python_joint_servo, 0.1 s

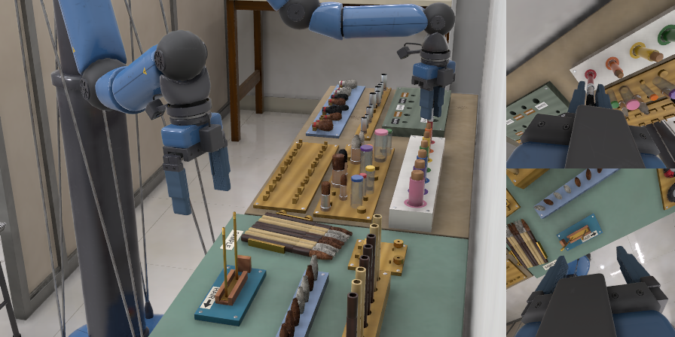R joints 23 19 99 3 -112 -22, 520 -390 200, 12 0 -99, 0 -100 0, 94. L joints 21 33 61 0 -93 -44, 589 414 111, 0 0 -100, -38 -92 0, 22. Torso joints 832. Base. Camera 1201 -1242 704, -52 76 -39, 83 56 -2
right.servo_j([0.398, 0.324, 1.733, 0.047, -1.947, -0.380])
right.gripper.move(0.094)
left.servo_j([0.372, 0.571, 1.057, 0.000, -1.632, -0.767])
left.gripper.move(0.022)
torso.move(0.832)
base.move(0.000, 0.000, 0.000)

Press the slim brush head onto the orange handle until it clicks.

right.servo_j([0.398, 0.323, 1.736, 0.047, -1.947, -0.380])
left.servo_j([0.399, 0.510, 1.180, 0.000, -1.693, -0.789])
left.gripper.move(0.026)
